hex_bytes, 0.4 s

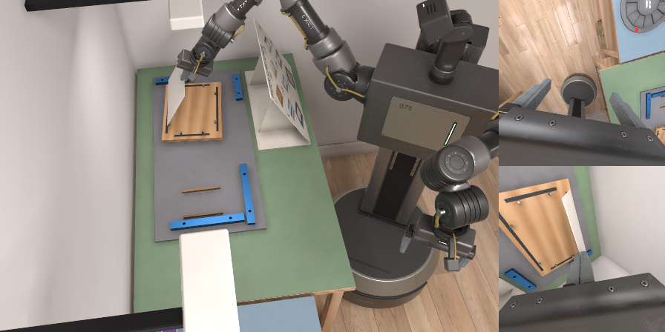R -248 1165 1254, -50 84 23, -87 -49 -7, 0. L 385 1006 491, 0 100 0, -92 0 39, 110. Base. Camera 2166, -2 80 60, 100 2 0

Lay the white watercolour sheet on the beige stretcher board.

7CB80880481E7E182BFF6800800800800800800000800800800
